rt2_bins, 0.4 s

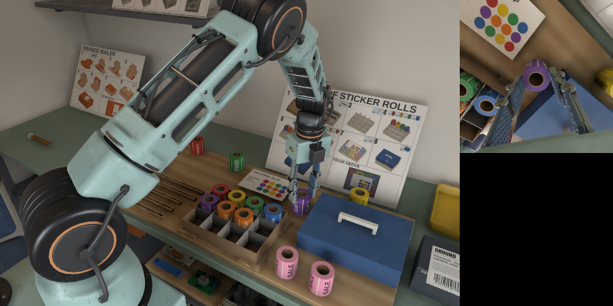R 592 -80 78, 1 0 -100, 83 -55 0, 47. Base. Camera -111 -341 664, 69 49 -53, 57 -82 -3

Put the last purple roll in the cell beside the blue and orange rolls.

0 123 129 182 128 128 119 190 128 128 128
